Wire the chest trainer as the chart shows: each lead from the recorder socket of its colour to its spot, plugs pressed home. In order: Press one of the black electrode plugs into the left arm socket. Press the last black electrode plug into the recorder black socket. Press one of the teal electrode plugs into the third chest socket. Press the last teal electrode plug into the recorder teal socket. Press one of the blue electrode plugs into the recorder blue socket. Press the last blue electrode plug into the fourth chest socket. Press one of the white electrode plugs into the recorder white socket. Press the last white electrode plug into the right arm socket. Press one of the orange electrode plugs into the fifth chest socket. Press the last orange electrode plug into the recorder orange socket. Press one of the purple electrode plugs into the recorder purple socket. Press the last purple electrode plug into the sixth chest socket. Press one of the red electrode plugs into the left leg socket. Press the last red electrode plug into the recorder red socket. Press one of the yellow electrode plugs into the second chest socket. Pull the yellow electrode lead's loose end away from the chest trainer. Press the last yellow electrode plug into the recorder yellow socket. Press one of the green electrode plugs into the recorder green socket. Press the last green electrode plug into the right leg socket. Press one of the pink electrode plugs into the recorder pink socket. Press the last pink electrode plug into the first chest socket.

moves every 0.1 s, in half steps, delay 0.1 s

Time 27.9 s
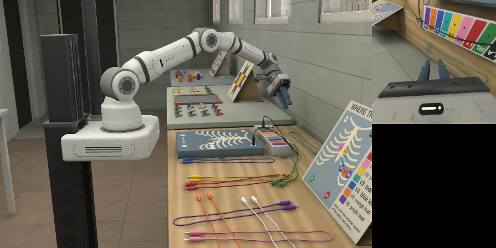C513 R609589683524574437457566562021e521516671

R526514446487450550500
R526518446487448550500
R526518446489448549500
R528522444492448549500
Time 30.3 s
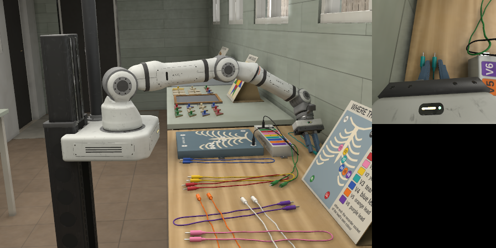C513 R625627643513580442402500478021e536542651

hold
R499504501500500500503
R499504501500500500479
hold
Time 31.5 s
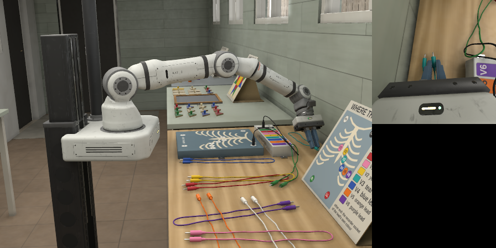C513 R625617643514580442402501478010e535532650

R490374469501504496500
R486376456503508497500
R481380443503508497500
R475388435504508498500
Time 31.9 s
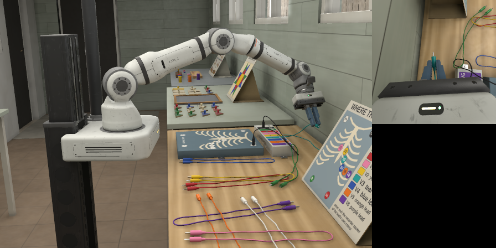C513 R622592634514581443402505482010e530510645

R466398427507508504500
R458406418510508506500
R451420408515508510500
R443434404516508512500
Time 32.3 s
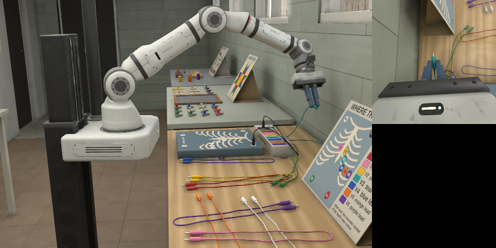C513 R614573618509585448401502487010e522492634

R436450400521506516500
R429462399525506517500
R426472397528506517500
R426478397529506515500
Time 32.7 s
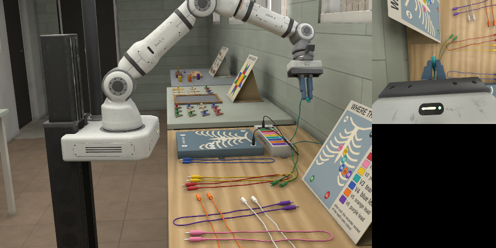C513 R600564597497593463401493491010e513479619

R427482398530506511500
R427482398532508507500
R427482398530508502500
R427482398531508498500
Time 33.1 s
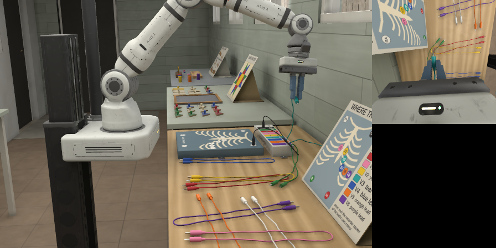C513 R585561576491598485401490494010e504473605

R430482398529510494500
R431480396529510491500
R433480398528510487500
R436478398525510484500
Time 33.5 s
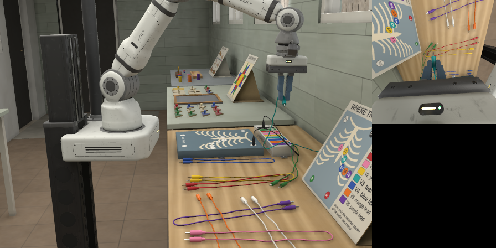C513 R571557555497600506400497500010e493468593

R437480399520510480500
R442480403519510479500
R453484421513508482500
R465488443509506487500
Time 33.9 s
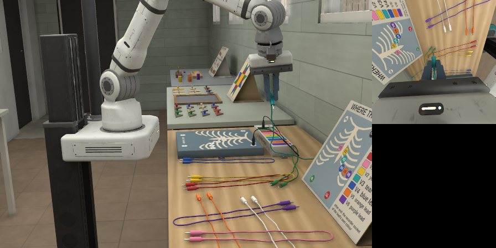C513 R559553536512597519401511507010e484467583

R483494471504504493500
R494498489
hold
hold
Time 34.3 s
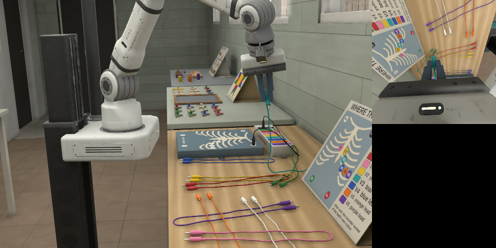C513 R557552532516597521401514509010e482467581

hold
hold
hold
hold
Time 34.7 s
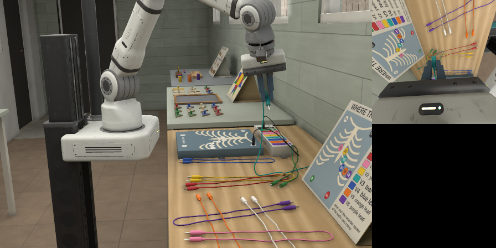C513 R557552532515597521401514509010e482467581

hold
R495506530504496501500
R490514563510492504500
R483522597516486506500
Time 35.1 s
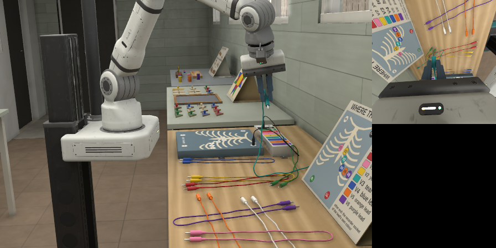C513 R556554538514596524401513507010e482466583

R479526615519482509500
R476530626522480511500
R477530632523478510500
R477530632523478510500
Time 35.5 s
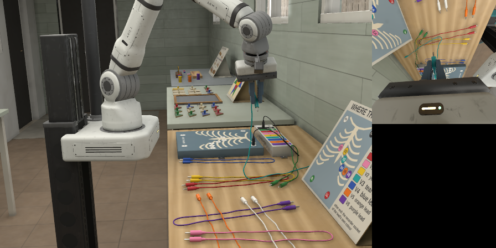C513 R552560562504592538400506494010e482463590

R475530630522478511500
R474530629522476511500
R474530629520474510500
R475530628520474510500
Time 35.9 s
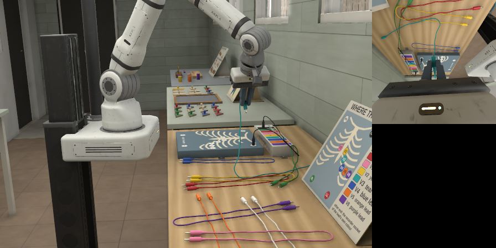C513 R547566589489585551402501478010e485462596

R475530628519474512500
R475530628521474513500
R474528626519472512500
R474528626519470512500
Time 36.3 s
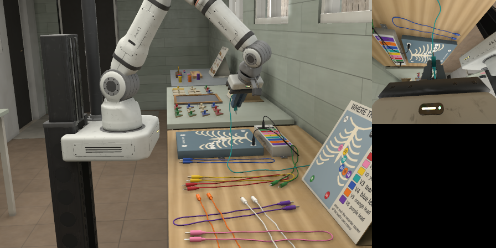C513 R542572615472577558408497460010e491464603

R474528626516470512500
R475530625516470512500
R476530623515470510500
R477536619515470508500
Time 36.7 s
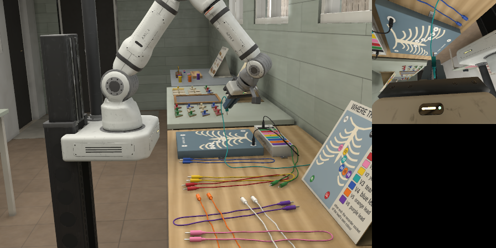C513 R537578641454567558419496441010e500469613

R479544615513472506500
R482560596510476506500
R486576576509482505500
R493590550506488502500
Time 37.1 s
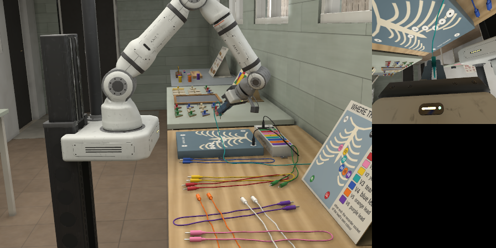C513 R533590661441561553431497427010e511478625

R495594530504494501500
R499584513501496499500
R500568503
R500538500
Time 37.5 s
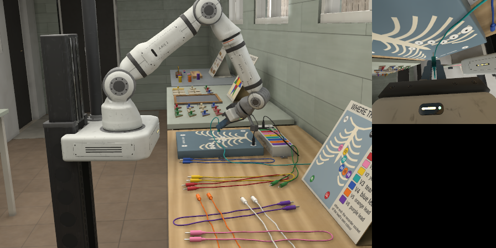C513 R532607665439560552434498425010e521490629

R500514500
hold
hold
R496506504
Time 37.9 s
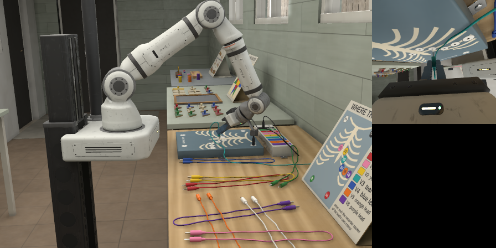C513 R532609665439560552434498425010e522491629

R493514507
R495516506
R500516503
R501516501
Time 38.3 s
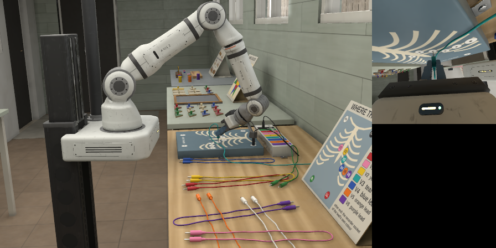C513 R531612666439560552434498425010e523493630

R500518500
hold
hold
hold
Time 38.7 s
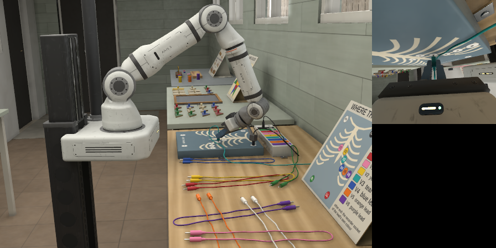C513 R532614666439559552434498425010e525495630

R500510500
R500518500
R500520500
R500520500
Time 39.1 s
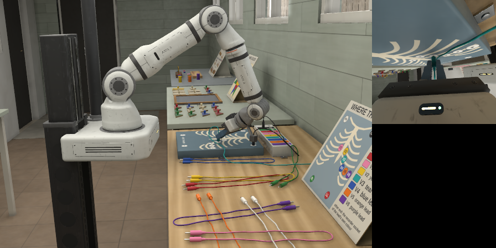C513 R531615666439559553434498425010e526497630

hold
hold
R500506500
R500500500497500497510
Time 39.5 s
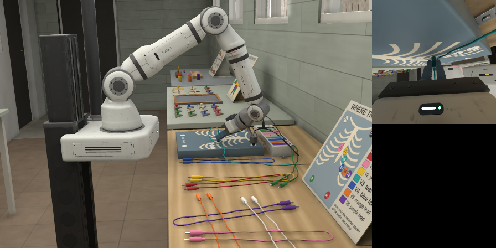C513 R531615666439559553434499425010e526497630

hold
hold
hold
R503496497
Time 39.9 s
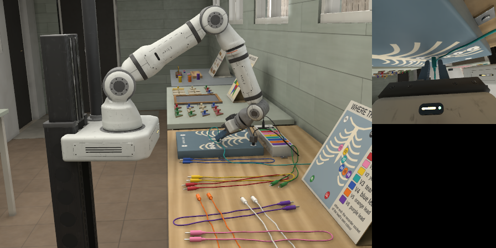C513 R532615666439560552434498425020e525496630

R515482486
R532466473500502500500
R546448460501502499500
R550432456500500494500
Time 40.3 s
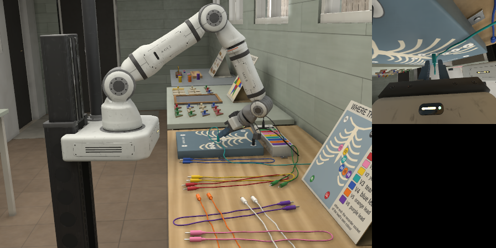C513 R537609661440560553433499426020e524493626

R539410465496496483500
R528398474491494471500
R530414473482490457500
R540442464473484449500
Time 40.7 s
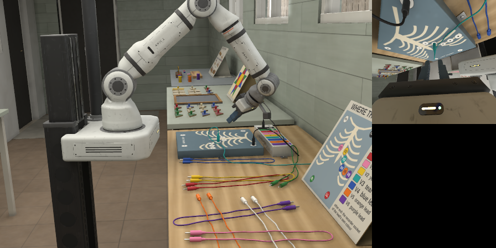C513 R545591654451574546437506423020e511477624

R551472454467480447500
R556490448464478447500
R560502444466476445500
R566510441464474444500
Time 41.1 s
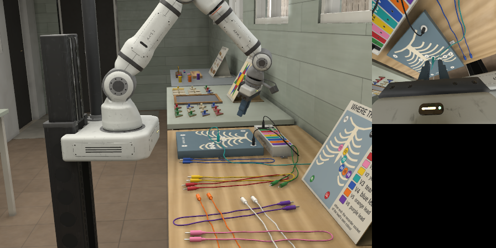C513 R556587644478595521452508412020e499468625

R573512439465472443500
R577510437468468442500
R581508433472464441500
R585508431475462441500
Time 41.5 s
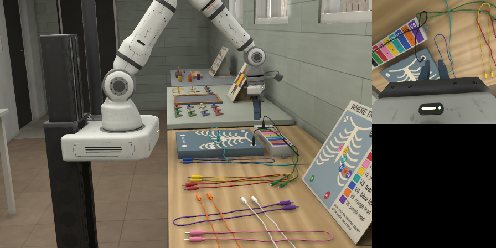C513 R572589631516599498475502403020e495465625

R589508432481460443500
R585508437488462447500
R562508451492472461500
R535508472499482477500
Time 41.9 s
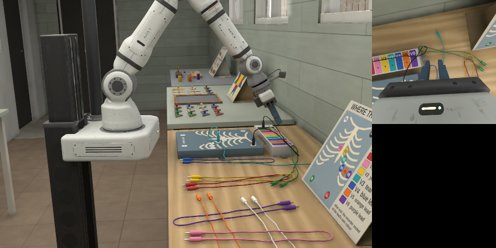C513 R588591619550586498500497400020e498467620

R519508488502488489500
R518508489502490491500
R519506485502490491500
R520504483502492491500
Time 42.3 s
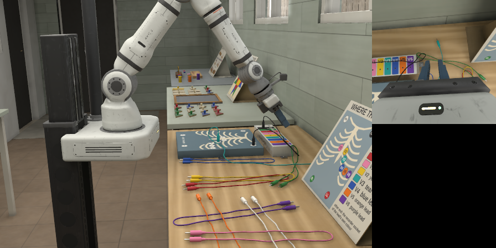C513 R592592616557582502508498400020e501469617

R519506485502492491500
R519506488501492490500
R519506488501490490500
R526516483501488487500
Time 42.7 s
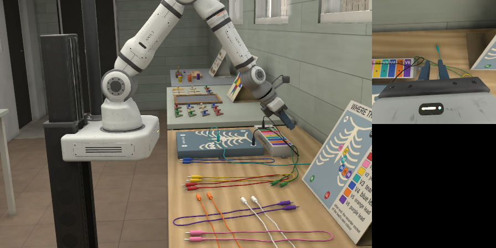C513 R596594614562578507514498401020e504471614

R542538473506480481500
R551564470507476480500
R545580476508480485500
R532580488506488490500
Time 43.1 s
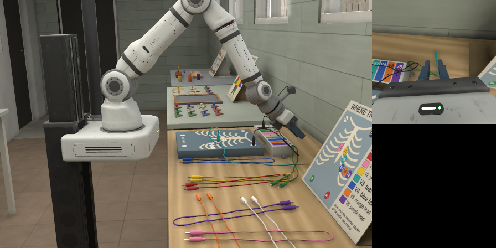C513 R604605608569570519527500404020e515483606

R518570495502494494500
R510550498
R503524500
hold
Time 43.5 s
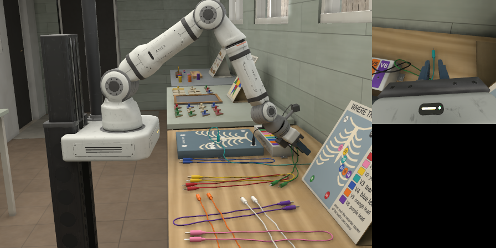C513 R607616608570568522530500405020e522493604

hold
hold
R517510507
R536520513
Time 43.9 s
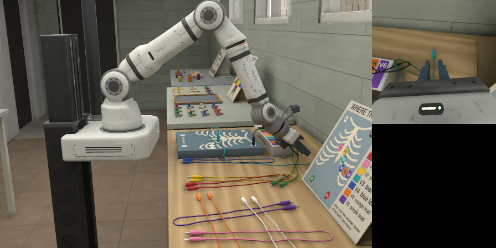C513 R608616608570568522530500405020e523493604

R551530518
R552532520500502500500
R541534515
R526534510
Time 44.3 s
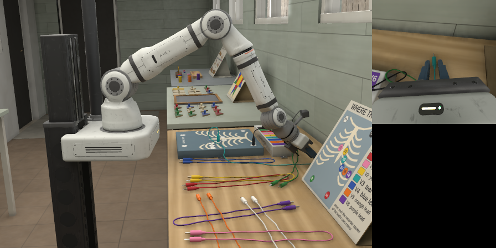C513 R618623612570568521529500404020e528502607

R511528502
R503518500
hold
R500504500500500500480
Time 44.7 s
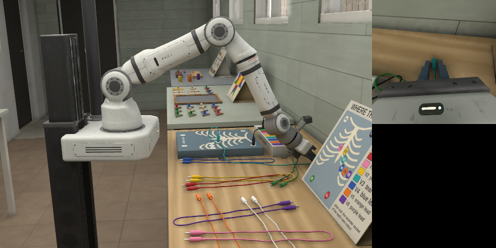C513 R619627612570568521529500404020e530506607

hold
hold
hold
R500504503501500501500
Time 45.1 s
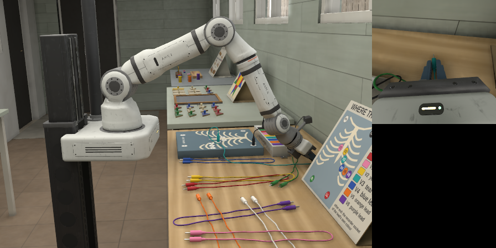C513 R619627612570568521529499404011e530506607

hold
hold
hold
R499476504
R499444504501500501500
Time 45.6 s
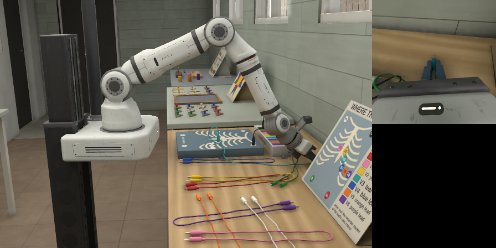C513 R619627612570568521529500404010e530505607

R499404501504500501500
R495384503503504503500
R491374510506516505500
R484378524512530508500
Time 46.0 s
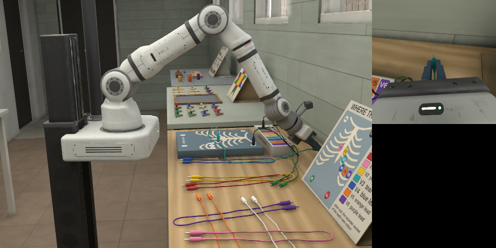C513 R619607613570569521527502404010e520489609

R475408537522544511500
R469444547529556515500
R466470553534562519500
R466478553534558522500
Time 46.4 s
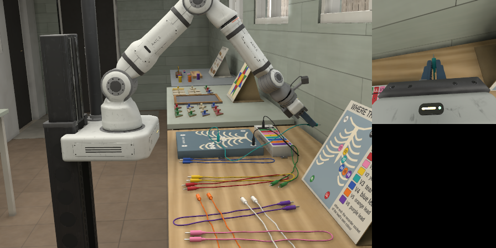C513 R614590621568572509493520402010e510477619

R473486543529546518500
R482492529520530510500
R490500515510514506500
hold
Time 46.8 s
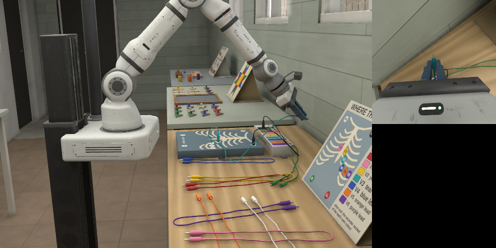C513 R609588628563578504463534414010e507474623

hold
hold
R498496506504506501500
R494494510507512504500
